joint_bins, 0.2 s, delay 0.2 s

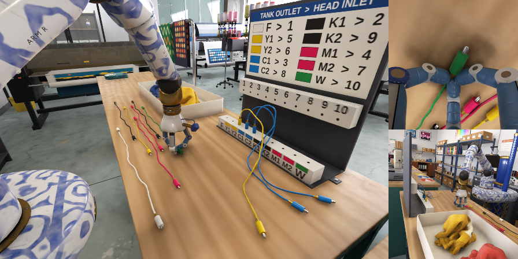R joints -10 47 23 98 -26 40 -132, 499 222 818, 1 0 -100, -100 3 -1, 2, tips 0 -13 132, 10 6 131, -2 2 132. Torso joints 528. Base. Camera 289 -338 1190, 41 80 -44, 88 -47 -3

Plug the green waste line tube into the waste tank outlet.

139 116 133 134 132 135 120 0 128 128 128 128 128 128 128 128 128 128 128 128 128
